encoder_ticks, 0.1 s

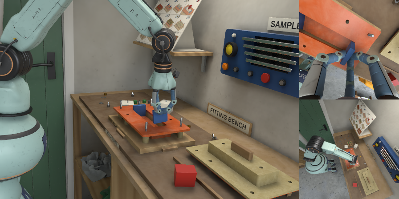R joints 26 25 101 12 47 57, 457 -201 137, 8 8 -99, -3 -100 -8, 7, tips 0 -17 146, 6 7 143, -5 7 144. Torso joints 291. Base. Camera -24 -1075 475, 43 86 -29, 90 -43 6
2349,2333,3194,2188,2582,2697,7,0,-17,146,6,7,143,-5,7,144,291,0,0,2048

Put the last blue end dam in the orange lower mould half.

2345,2343,3189,2179,2580,2695,0,0,2,136,-7,-4,132,8,-11,132,291,0,0,2048
